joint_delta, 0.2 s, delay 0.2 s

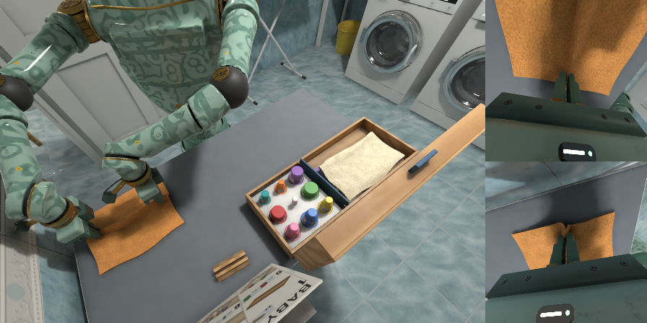R joints 95 20 -108 56 -107 84 -114, 623 -187 831, 1 1 -100, -82 -57 -1, 5. L joints 92 1 -103 68 113 -90 40, 518 -28 830, 0 0 -100, -81 -58 0, 5. Torso joints 284. Base. Camera 818 285 1422, -58 -8 -81, -2 100 -8

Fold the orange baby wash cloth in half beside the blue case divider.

R535515498538501527507495 L533512509530533472522498
